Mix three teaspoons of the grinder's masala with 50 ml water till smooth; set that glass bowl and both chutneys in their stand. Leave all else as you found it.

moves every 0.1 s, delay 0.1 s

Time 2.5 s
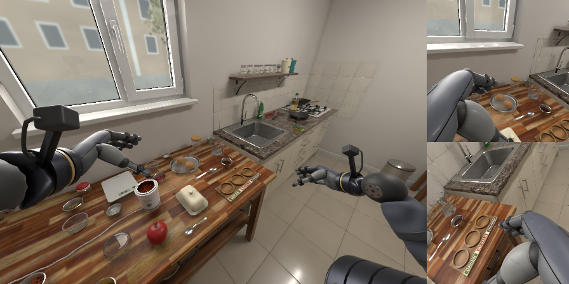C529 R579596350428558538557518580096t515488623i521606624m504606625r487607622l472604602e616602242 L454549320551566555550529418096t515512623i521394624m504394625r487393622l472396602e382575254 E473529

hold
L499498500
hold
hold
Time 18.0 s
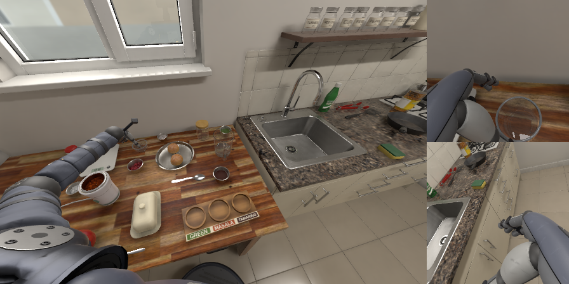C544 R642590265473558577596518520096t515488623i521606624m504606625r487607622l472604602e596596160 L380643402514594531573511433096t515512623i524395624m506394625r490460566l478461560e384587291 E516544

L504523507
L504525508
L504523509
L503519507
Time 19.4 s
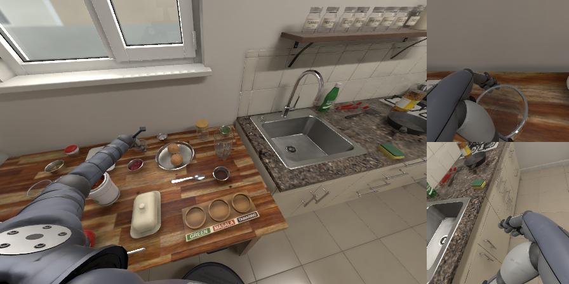C544 R642590265473558577596518520096t515488623i521606624m504606625r487607622l472604602e596596160 L383659407514594531573511433088t515506624i524404625m506402625r490460566l478461560e395595297 E516544

Lt500494502i499501501m500499500r500500499
Lt501486502i499506501m501500500r500500497l501499498
Lt501477502i499513501m500504500
Lm500507500r500500497l501499497
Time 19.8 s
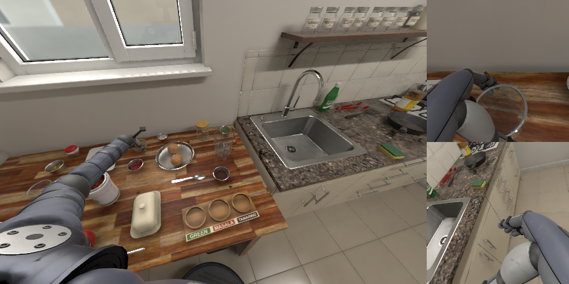C544 R642590265473558577596518520096t515488623i521606624m504606625r487607622l472604602e596596160 L383659407514594531573511433083t515502625i524402625m506404625r490460565l479461559e395595297 E516544

L500498500t501482501i499517502m500511500r500500497
L500493500i499517501r500500497l501500498
L499487500r500500497l500500498
L498480499501499500500
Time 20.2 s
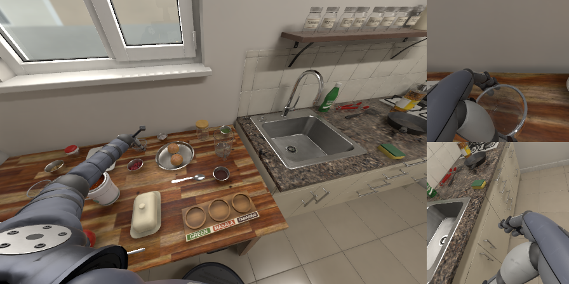C544 R642590265473558577596518520096t515488623i521606624m504606625r487607622l472604602e596596160 L383657407514594531574511433080t515501625i524404625m506406626r490460562l479460556e394595297 E516544

L494476497500498500500t501480500i498514501m500508499r500499497l500500498
L485480493500495500500e486487494
L474486489500492500500t501481501i498512501r500499497l500499498
L464490484500490499500
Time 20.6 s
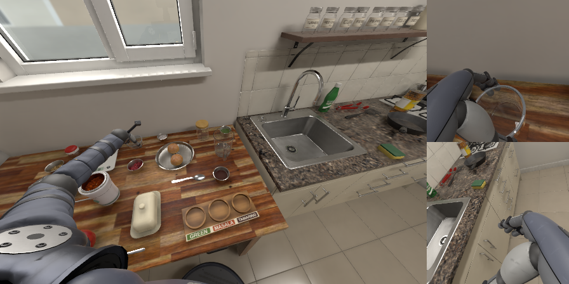C544 R642590265473558577596518520096t515488623i521606624m504606625r487607622l472604602e595596160 L378649405512594532577512437079t515500624i524406625m506407625r490459559l479460554e389591295 E516544

L458492482500488499500
L456492480500487500500r500499499l500499498
L456492481500487500500
L456492481500487500500
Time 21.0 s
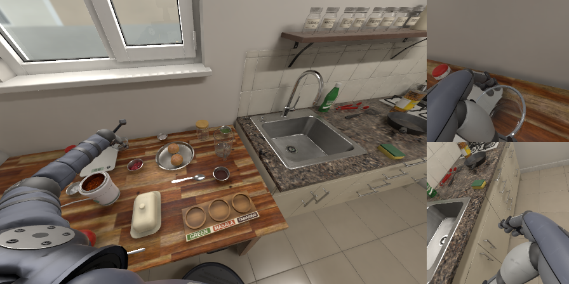C544 R642590265473558577596518520096t515488623i521606624m504606625r487607622l472604602e596596160 L360646397507594534587511452079t515501624i524406625m506407625r490459557l478459552e384587290 E516544

L456493481500487501500r500499499
L456492481500486501500
L458492481499487500500
L467494485499490500500
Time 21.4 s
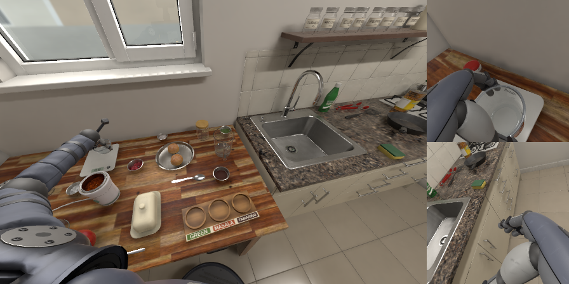C544 R642590265473558577596518520096t515488623i521606624m504606625r487607622l472604602e596596160 L340642389499594535595512471079t515501624i524406625m506407625r490458556l478458551e380584287 E516544

L477496490500493500500
L488498495
L496499498500499501500
hold
